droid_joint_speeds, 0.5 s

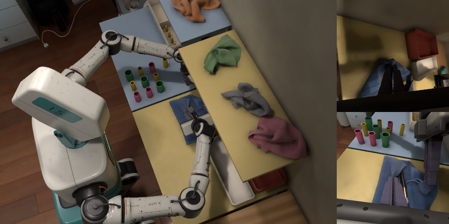R joints 76 16 -94 76 110 -43 -47, 496 121 44, -3 70 -72, 100 4 0, 4. L joints 78 43 -95 71 -52 47 -168, 606 146 50, 23 -67 -70, 1 -72 69, 4. Torso joints 302. Base. Camera 267 -600 1515, 9 46 -88, 93 -35 -9

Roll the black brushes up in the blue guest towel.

[0.03, 0.04, 0.00, 0.09, -0.02, 0.01, 0.07, 1.00, 0.30, 0.14, -0.25, 0.47, -0.41, -0.23, 0.56, 1.00, 0.000, 0.000, 0.000, 0.000]
